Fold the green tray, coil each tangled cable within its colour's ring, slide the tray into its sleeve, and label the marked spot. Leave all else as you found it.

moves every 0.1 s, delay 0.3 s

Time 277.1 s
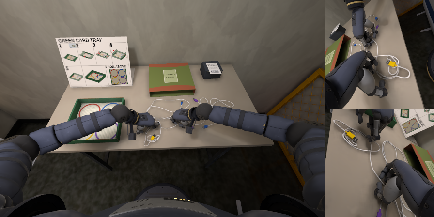C554 R523666342503600499417503556003t518534606i518560608m506543574r490540567l479539560e605590290 L481661330494600499405494468029t516484607i516422608m506457574r490460566l479461559e394597284 E500554

L501501500500545500500
L501502500500545500500
L501502500500541500500
L501502500500531500500
L500501500500516500500
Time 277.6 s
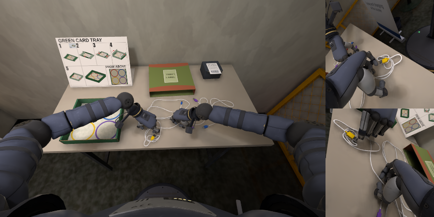C554 R523666342503600499417503556002t518534606i518560608m506543574r490540567l479539560e605590290 L482661330495600503412494547029t516484607i516422608m506457574r490460566l479461559e406593297 E500554

hold
hold
hold
L509501502500497500500
Ri499502502 L517502504500495500500
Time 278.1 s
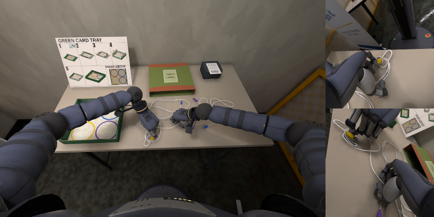C554 R523666341503600499417503556003t518534606i518560608m506543574r490540567l479539560e605590290 L482661330496600505435494575029t516484607i516422608m506457574r490460566l479461559e412593301 E500554

L520505504500493500500
L518509504500492500500
L511512502500494500500
L504511501500494500500
L500507501500485500500e490502494
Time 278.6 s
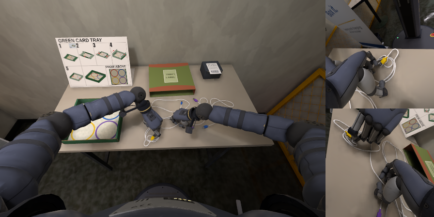C554 R522666341502600499417503556003t518534606i518560608m506543574r490540567l479539560e605590290 L488663332496600504429494570029t516484607i516422608m506457574r490460566l479461559e417595302 E500554

L498504501500473500500e480502489
L496504501500465500500t501500500e474504484
L495503502500461500500t501500500i500499501
Ri500501501 L495503503500461500500
L496503503500464500500
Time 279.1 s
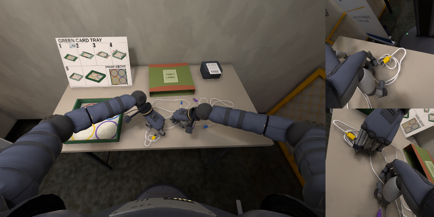C554 R522666342502600499417503556003t518534606i518560608m506543574r490540567l479539560e605590290 L490666332494600503411494546029t515484607i516423607m506457574r490460566l479461559e411597298 E500554

L496503503500466500500i499499501
L496503502500468501500
Ri499501500 L496503502500469501500
L496503502500469501500
L495503502500467501500i498499502
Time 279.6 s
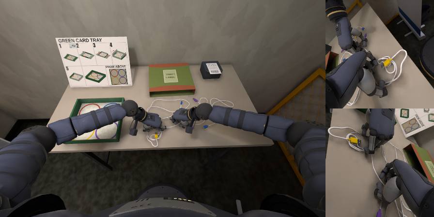C554 R523666342502600499417503556003t518534606i518560608m506543574r490540567l479539560e605590290 L489666333495600499401495488029t516484607i517423607m506457574r490460566l479461559e403599291 E500554

L494503502500465501500
L495503502500461501500
Ri500500501 L495503502500459502500
L494504501500460501500
L494502501500464501500
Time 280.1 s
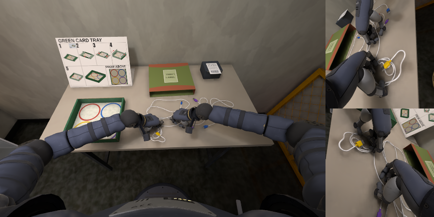C554 R523666342503600499417503556003t518534606i518560608m506543574r490540567l479539560e605590290 L488666333497600496423495436029t516484607i516422608m506457574r490460566l479461559e401605282 E500554

L497496501500479501500
L500489501500497501500
Ri499500501 L500487501500521501500i500500499
L498489500500539501500i500501499e472471521
L498493501500545500500i500501499
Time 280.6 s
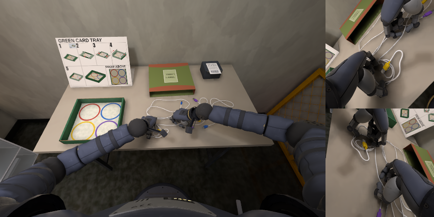C554 R522666342502600499417503556003t518534606i518560608m506543574r490540567l479539560e605590290 L486665333499600495474495404029t516484607i516422609m506457574r490460566l479461559e409617272 E500554

L499497501500543500500
L500499501499540500500
L500499501499537500500
Ri499501501 L500499501499536499500
L500500501500535499500
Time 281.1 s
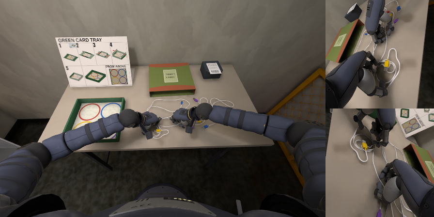C554 R523666342503600499417503556002t518534606i518559608m506543574r490540567l479539560e606590290 L486661333495600497424494436029t516484607i516422608m506457574r490460566l479461559e400604282 E500554

L501500501500536500500
L502500500500538501500
L502500500500541500500
L501501500499543500500
L501502500499541500500
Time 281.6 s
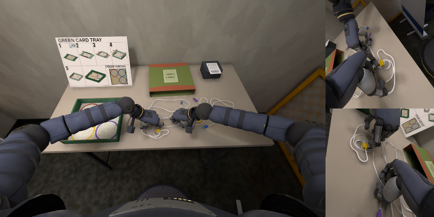C554 R523666342503600499417503556002t518534606i518559608m506543574r490540567l479539560e606590290 L486660334494600501400494504029t516484607i516422608m506457574r490460566l479461559e403595294 E500554

Ri499501500 L501502500500536500500
L500502500500522500500
Ri499502501
hold
Ri499501501 L500500500
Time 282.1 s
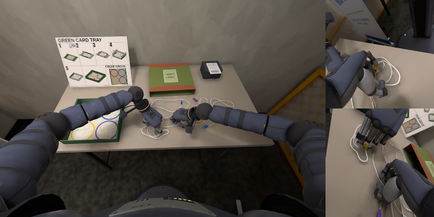C554 R522666341502600499417503556002t518534606i518560608m506543574r490540567l479539560e605590290 L487661333496600504426494567029t516484607i516422608m506457574r490460566l479461559e416593302 E500554

L500500500500502500500
L501500500500511500500
L502500499500522499500
L503501499499532499500
L502502499499538500500e533491515
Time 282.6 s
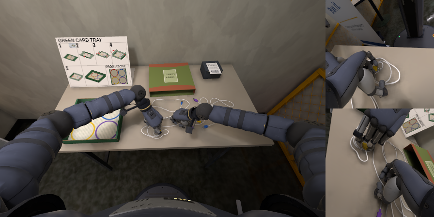C554 R523666341503600499417503556002t518534606i518560608m506543574r490540567l479539560e606590290 L487661333496600504429494570029t516484607i516422608m506457574r490460566l479461559e416593302 E500554

L503504499499540500500
L503506499499537500500
Ri499501502 L502510499499524500500
L501512500
L500509500500487500500
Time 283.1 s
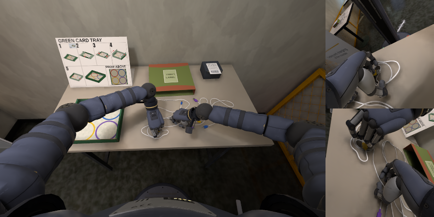C554 R522667341503600499417503556002t518534606i518560607m506543574r490540567l479539560e605590290 L488663333500600504485496599029t516484607i516422608m506457574r490460566l479461559e433591309 E500554

L500503501500469500500
L500502502500456500500e466508489
L501503502501449500500
L501502502501447500500i499499501
Ri499502501 L501502501500448500500
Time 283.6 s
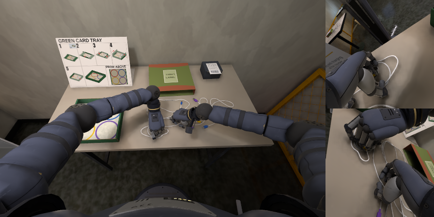C554 R523666342502600499417503556002t518534606i518560608m506543574r490540567l479539560e605590290 L488666333499600503479497598029t516484607i516423607m506457574r490460566l479461559e433593308 E500554

L500502502500452500500i499497502e463506478
L500502502501455499500
L500502502501459499500
L500502501500463500500
Ri500501500 L499502502500466500500i498497502
